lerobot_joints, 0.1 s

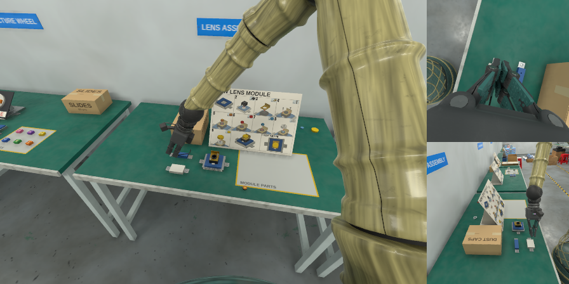R joints 134 10 25 109 -11 -16 -47, 734 3 116, 17 39 -91, 91 -41 -1, 2. Torso joints 609. Base. Camera 132 -21 666, 73 -19 -65, -25 -97 0
{"j1.pos": 134.0, "j2.pos": 10.3, "j3.pos": 24.6, "j4.pos": 109.1, "j5.pos": -11.2, "j6.pos": -15.9, "j7.pos": -47.5, "grip.pos": 2, "t1.pos": 608.9, "forward.pos": 0.0, "left.pos": 0.0, "turn_left.pos": 0.0}

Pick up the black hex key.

{"j1.pos": 136.9, "j2.pos": 0.8, "j3.pos": 18.8, "j4.pos": 105.1, "j5.pos": -11.1, "j6.pos": -28.1, "j7.pos": -43.5, "grip.pos": 0, "t1.pos": 609.0, "forward.pos": -0.1, "left.pos": 0.0, "turn_left.pos": 0.0}
